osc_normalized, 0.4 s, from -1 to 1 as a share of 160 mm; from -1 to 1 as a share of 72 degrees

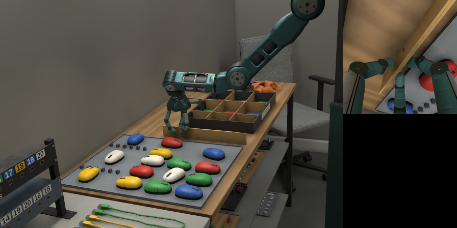R 566 165 41, 8 4 -100, -36 93 1, 25, tips 0 -20 152, 18 10 152, -18 10 152. Base. Camera -669 1366 701, 69 -65 -32, -70 -71 -7

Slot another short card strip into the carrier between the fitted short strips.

[0.262, 0.087, 0.016, 0.017, -0.061, -0.005, 0.66, 0.000, 0.000, 0.000, 0.000, 0.000, 0.000, 0.000, 0.000, 0.000, 0.000, 0.000, 0.000]
